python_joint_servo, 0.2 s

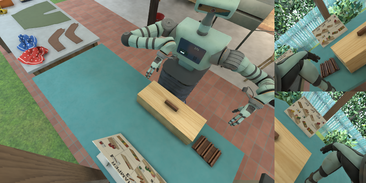R joints 80 46 -56 144 119 -159 170, 387 -86 1008, 13 -1 -99, 99 -5 13, 81, tips 13 -10 103, 18 89 104, 4 90 106. L joints -36 53 59 139 103 -81 41, 293 436 986, 15 -16 -98, -99 -9 -14, 81, tips 13 11 103, 18 -89 104, 3 -89 105. Torso joints 219. Base. Camera 906 194 1646, -44 -33 -83, -68 73 7
right.servo_j([1.397, 0.796, -0.969, 2.509, 2.073, -2.781, 2.969])
right.gripper.move(0.081)
right.move_thumb(0.013, -0.010, 0.103)
right.move_index(0.018, 0.089, 0.104)
right.move_middle(0.004, 0.090, 0.106)
left.servo_j([-0.623, 0.925, 1.023, 2.432, 1.800, -1.409, 0.712])
left.gripper.move(0.081)
left.move_thumb(0.013, 0.011, 0.103)
left.move_index(0.018, -0.089, 0.104)
left.move_middle(0.003, -0.089, 0.105)
torso.move(0.219)
base.move(0.000, 0.000, 0.000)

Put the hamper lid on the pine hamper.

right.servo_j([1.378, 0.783, -0.959, 2.512, 2.119, -2.861, 3.026])
right.move_thumb(0.013, -0.010, 0.104)
right.move_index(0.018, 0.088, 0.104)
left.servo_j([-0.628, 0.929, 1.034, 2.441, 1.796, -1.412, 0.728])
left.move_middle(0.003, -0.089, 0.106)
